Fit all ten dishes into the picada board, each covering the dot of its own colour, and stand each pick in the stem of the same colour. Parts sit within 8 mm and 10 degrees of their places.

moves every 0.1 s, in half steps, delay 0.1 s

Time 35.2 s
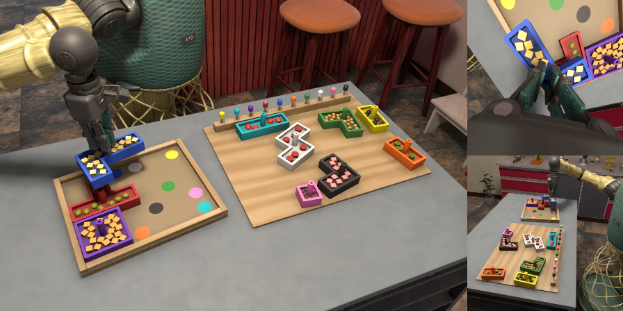C544 R423651418500600501477501403011e314634434

R448532493499514503500e464542545
R473544498499508503500e474524532
R489538500
R498522501
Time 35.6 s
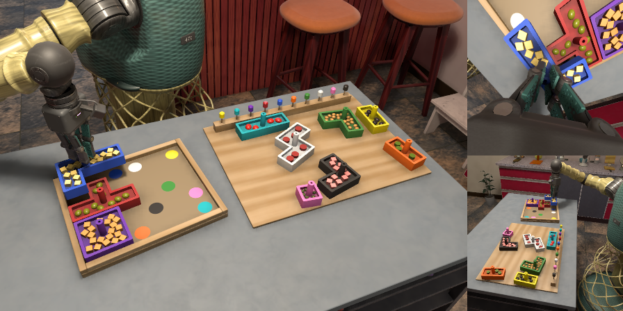C544 R413659416499600501467501406011e306644444

R501510502
hold
hold
hold
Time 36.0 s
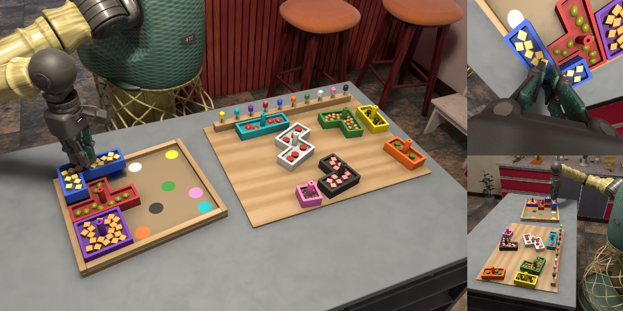C544 R413661416499600501467500406011e305646446

hold
hold
hold
hold
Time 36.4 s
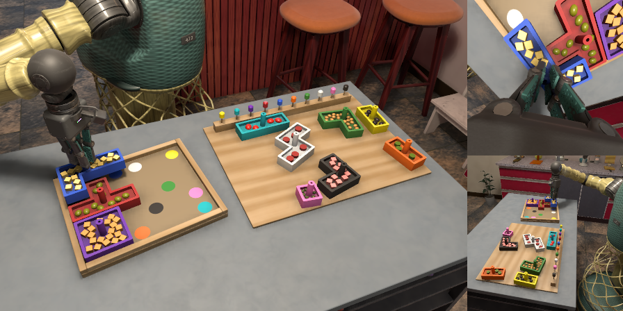C544 R413662416499600501467501406011e305646446

hold
hold
R501500502498500501500
R500502504e495492504
R500506504e495488504
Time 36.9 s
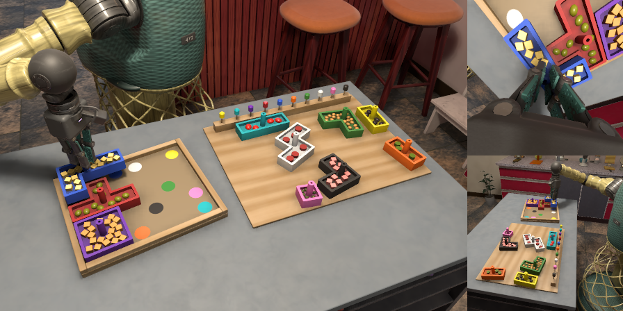C544 R413662416499600500467500406011e305646446

R501506502e493490505
R500508500e495496504
R500508500
R501508502
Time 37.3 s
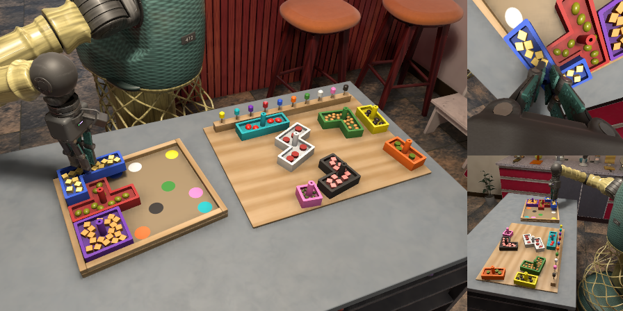C544 R412664416499600500467500406011e304644447

R501506502
R501508502
R501508502
R501508502
